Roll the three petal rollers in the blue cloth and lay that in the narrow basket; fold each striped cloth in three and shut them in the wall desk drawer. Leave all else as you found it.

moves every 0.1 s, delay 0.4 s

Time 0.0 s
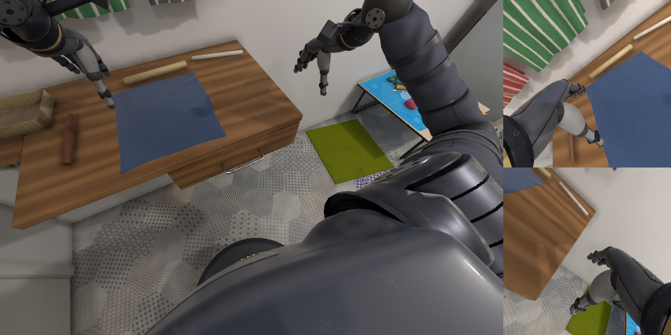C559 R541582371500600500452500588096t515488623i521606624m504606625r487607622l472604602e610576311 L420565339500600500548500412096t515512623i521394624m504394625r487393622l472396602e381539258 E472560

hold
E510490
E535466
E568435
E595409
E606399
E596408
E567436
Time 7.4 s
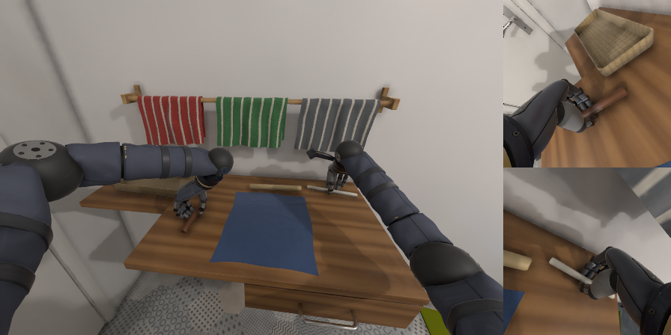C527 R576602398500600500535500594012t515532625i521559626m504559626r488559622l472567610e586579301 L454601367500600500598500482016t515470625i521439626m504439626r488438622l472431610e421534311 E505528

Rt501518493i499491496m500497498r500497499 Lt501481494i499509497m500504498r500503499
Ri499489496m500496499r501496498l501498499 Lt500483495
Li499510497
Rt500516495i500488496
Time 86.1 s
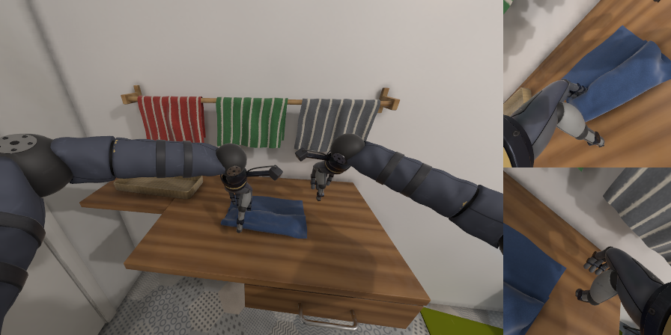C527 R555590378500600500508500600046t515516625i521577625m504577625r487578622l473580609e606556293 L494598354496597475486474404096t515512623i521395624m504394625r488393622l472395602e419531310 E505528

hold
hold
R498501500 L500496501t500491501i500504501m500505500r500504500l500503502
R496501500 L499492502501500500500t500483501i500512501m500513500r500512500l500509505
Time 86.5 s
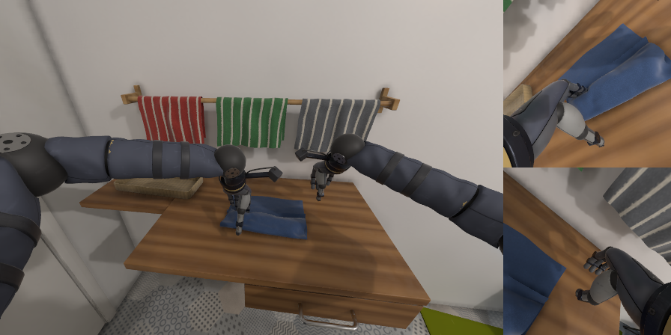C527 R555590378500600500508500600046t515516625i521577625m504577625r487578622l473580609e606556293 L494598353497597475486475404096t515512623i521395624m504394625r488393622l472395602e418530309 E505528

R494502499 L498488504503500500500t500484501i500514500m500513500
R493503499 L498486506504500499500t500487500i500511499m500513500r500511500l501509504
R493503499 L497489510504500499500t500487500i500511500m500512500r500511500l501510503
R493503500 L496493514504500500500t500493500i500513500m500512500r500511500l500511502
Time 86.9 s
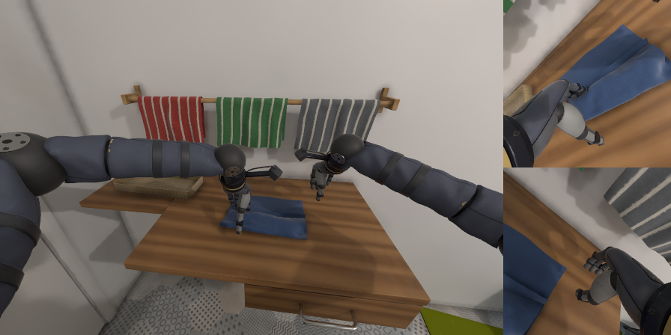C528 R554590378499600500509500600046t515516625i521577625m504577625r487578622l473580609e605556293 L494596353497597475486475404088t515503624i521401626m504399625r488399622l472399604e418530309 E505528

R493503500 L496498516504500500500t500494500i500506500m500510500r500511500l500507501
R493503500500501500500 L496501516504500499500i500505500m500505500r500505500l500505500
R493502499 L496503516503500499500t500498500i500501500m500499500r500505500l500505500
R492502499 L496503516503500500500t500490499i500507500m500501500
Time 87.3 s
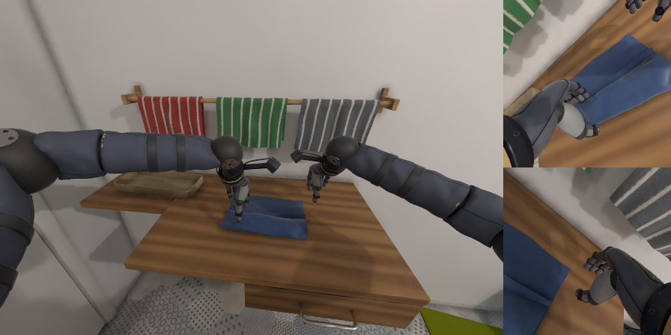C527 R552591378500600500508500600046t515516625i521577625m504577625r487578622l473580609e604556294 L492592357497598480486480403058t515488624i521415625m504414625r488412622l473411609e417529308 E505528

R492503500 L496503516504500500500t500499500i500501500
R493503500 L496503516504500499500t500492499i500505500m500505500e501501501
R494503499 L496502516504500499500t500504500i500498500m500501500
R493502499 L497501516504500500500
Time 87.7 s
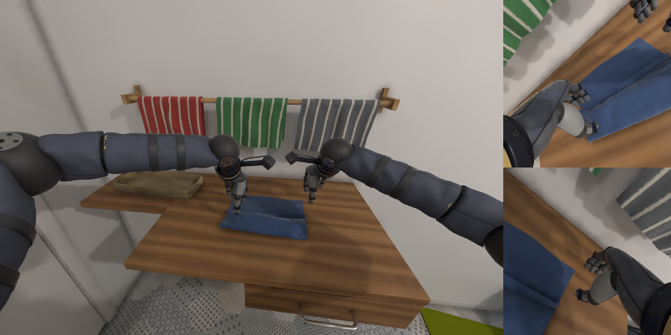C527 R548593377500600500509500600046t515516625i521577625m504577625r487578622l473580609e602557296 L491592365498599486486486402046t515482624i521423625m504420625r488421622l472420609e417530309 E505528

R493503499 L496503516503500500500
R493503500 L496503516503500499500
R493503500 L496502516504499499500
R493502499500501500500 L496502516504499500500
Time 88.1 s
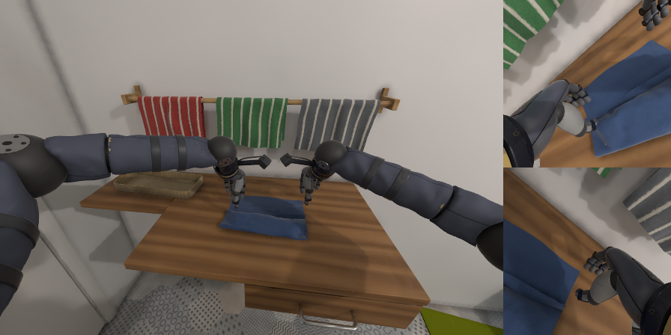C527 R546594377500600500509500600046t515516625i521577625m504577625r487578622l473580609e601557296 L489593371499600491486491401041t515480624i521425625m504423625r488422622l472420609e417531309 E505528

R494502499 L497502514503500500500
R494502500e495497503 L497502513503500499500
R495502500 L497502510503500499500
R496501500 L497501507
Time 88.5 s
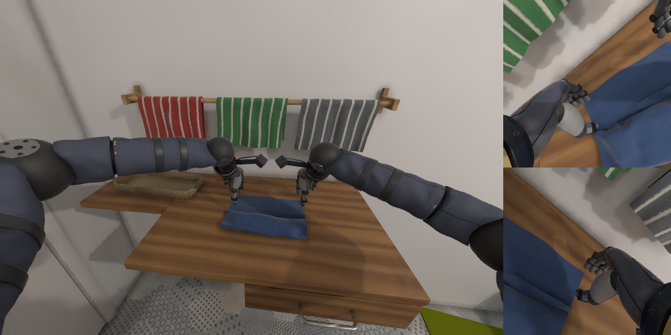C527 R542595377500600500510500600046t515516625i521577625m504577625r487578622l473580609e599558298 L487595379499600496487496401045t515483624i521423625m504423625r488422622l472420609e419533310 E505528

L499499504501500500500
hold
hold
hold
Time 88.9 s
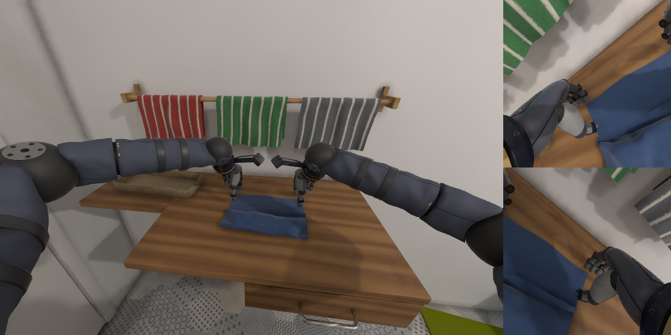C528 R540595377500600500510500599046t515516625i521577625m504577625r487578622l473580609e598556298 L486594384500600500486500401045t515483624i521423625m504423625r488422622l472420609e419534311 E505528

R500501499 L500503500
R500504499 L500505500
R500507500 L500507500
R500508500 L500508501
R500508500 L499509501
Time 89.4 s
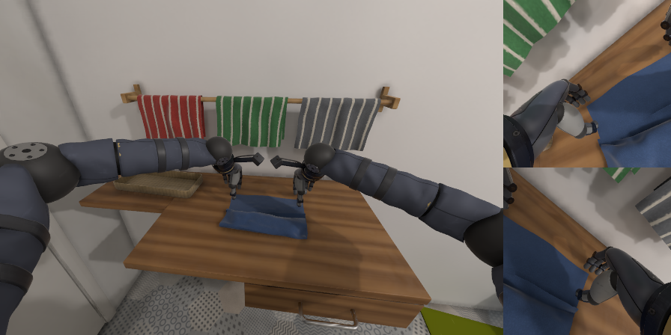C527 R540595377500600500510500599046t515516625i521577625m504577625r487578622l473580609e598556299 L486594384500600500486500401045t515483624i521423625m504423625r488422622l472420609e419535311 E505528

R501508500 L500509501
R501508500 L500508500
R500507500 L500507500
R500505500 L499506501
